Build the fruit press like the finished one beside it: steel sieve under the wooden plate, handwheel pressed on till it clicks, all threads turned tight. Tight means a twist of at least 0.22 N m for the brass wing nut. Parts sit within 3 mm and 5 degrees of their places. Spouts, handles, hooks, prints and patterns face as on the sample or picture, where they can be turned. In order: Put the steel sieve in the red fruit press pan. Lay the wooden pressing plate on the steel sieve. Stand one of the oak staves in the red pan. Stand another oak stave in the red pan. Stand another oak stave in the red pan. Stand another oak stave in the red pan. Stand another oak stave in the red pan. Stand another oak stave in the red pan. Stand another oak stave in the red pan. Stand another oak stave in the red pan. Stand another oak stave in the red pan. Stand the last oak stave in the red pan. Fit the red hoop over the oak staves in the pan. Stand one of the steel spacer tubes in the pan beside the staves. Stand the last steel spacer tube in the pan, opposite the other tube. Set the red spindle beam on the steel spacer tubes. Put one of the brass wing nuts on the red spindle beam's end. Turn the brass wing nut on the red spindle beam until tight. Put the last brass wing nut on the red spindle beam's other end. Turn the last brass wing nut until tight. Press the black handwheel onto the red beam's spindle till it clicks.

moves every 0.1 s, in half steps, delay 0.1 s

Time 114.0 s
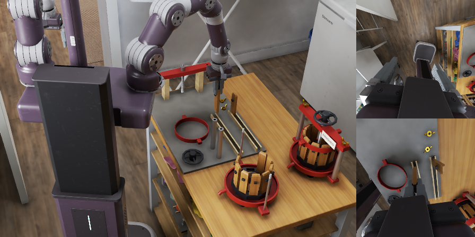C540 R545809662501600500596499529011e522689639 L378761672500600499600500492094e380649629

R489416424499532502500
R491430414499536502500
R493444409498538501500
R495458407498538499500
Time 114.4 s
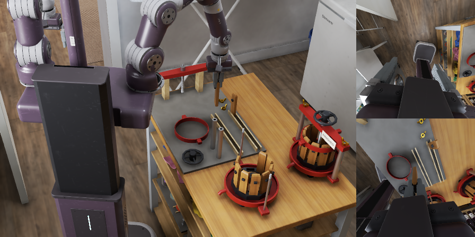C540 R544792648500600501600500507011e518672627 L378761672500600499600500492094e380649629

R501466409498538499500
R505472412498540501500
R508476413498540501500
R512482414498538499500
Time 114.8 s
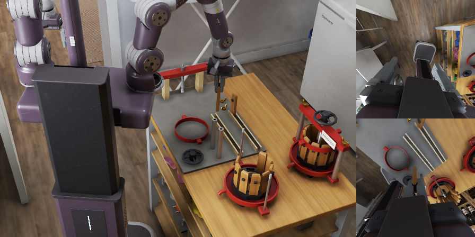C540 R544784629500600501598500479011e515665614 L378761672500600499600500492094e380649629

R517484413498538499500
R520486410498540499500
R527488408498540499500
R534494404498538499500
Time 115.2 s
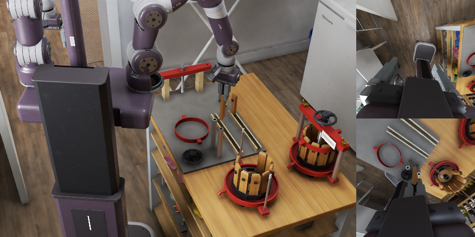C540 R547781611500600501588500452011e515662603 L378761672500600499600500492094e380649629

R539498399498538499500
R546508397498536499500
R551520402498532499500
R549540416498528499500
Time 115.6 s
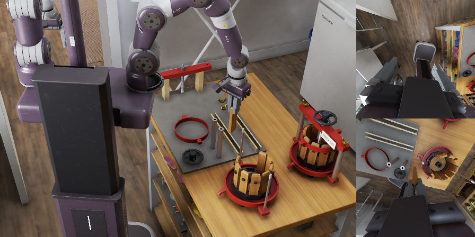C540 R555781591500600501571501430011e520663592 L378761672500600499600500492094e380649629

R542558433498526499500
R525558457498518499500
R510544480499512498500
R502522494499506498500
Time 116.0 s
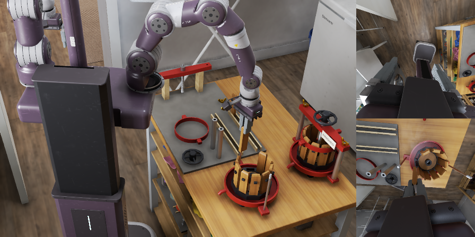C540 R564791577499600501558501419011e530673583 L379761672500600499600500492094e380649629

R498506499
hold
hold
hold
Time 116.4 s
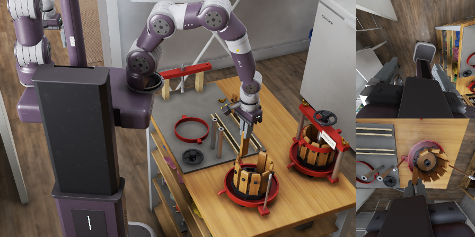C540 R564794576500600500556500417011e531676583 L378761672500600499600500492094e380649629

hold
hold
R499498502
hold
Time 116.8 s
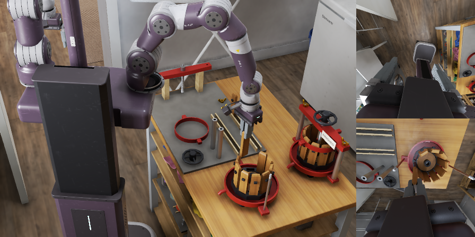C540 R564794576500600500556500417011e531676583 L378761672500600499600500492094e380649629

hold
hold
R496510499
R496526499
R496546499
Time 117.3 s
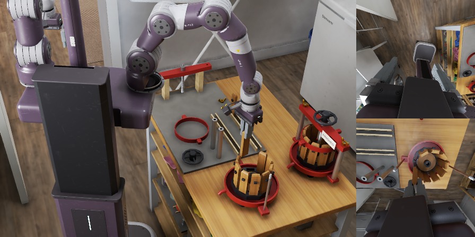C540 R564795577500600500556500417011e532676583 L378761672500600499600500492094e380649629

R496560499
R496566499
R498564499
R498552499
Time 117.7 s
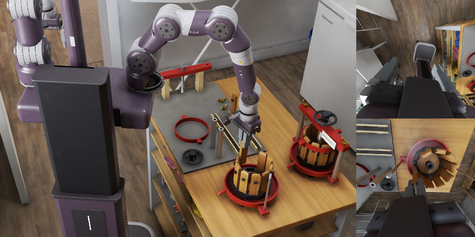C540 R564807576500600500556500417011e537686581 L378761672500600499600500492094e380649629

R496540501
R496532501
R498528499
R498524499
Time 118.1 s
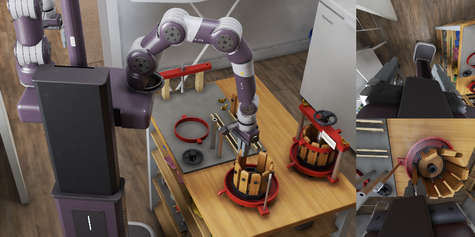C540 R564817576500600500556500417011e541694581 L378761672500600499600500492094e380649629

R498518499
R498510499
hold
hold
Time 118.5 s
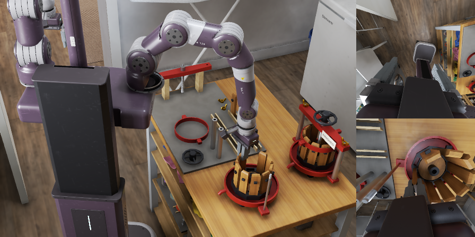C540 R564821576500600500556500417011e542698580 L378761672500600499600500492094e380649629

hold
R498502499500500500521
hold
hold
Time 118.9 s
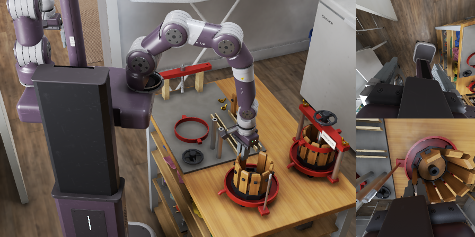C540 R564822576500600500556500417025e542698580 L378761672500600499600500492094e380649629

hold
R498494501
R498480501
R498464501500498500500
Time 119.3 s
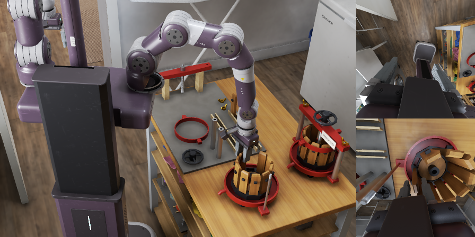C540 R564822576500600500556500417032e542698580 L378761672500600499600500492094e380649629

R499436502500492500500
R498412508500484500500
R499402525500478500500
R497406545499474502500
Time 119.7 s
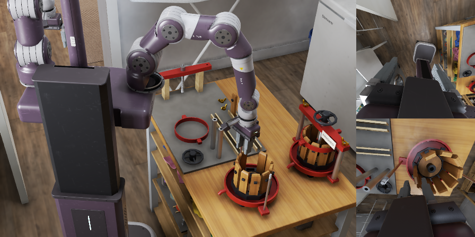C540 R564809577501600500561500420032e538687582 L378761672500600499600500492094e380649629

R499430570499470502500
R499458589500466500500
R501488598502464501500
R500506596501462502500
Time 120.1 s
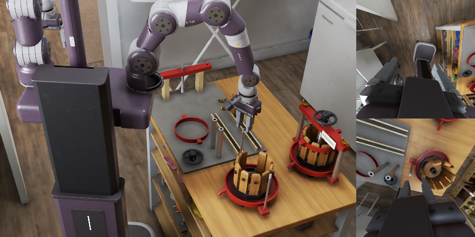C540 R564795590501600499576499435032e532675592 L378761672500600499600500492094e380649629

R499518589501462502500
R499520583502462501500
R498520579502464499500
R498520579502462499500
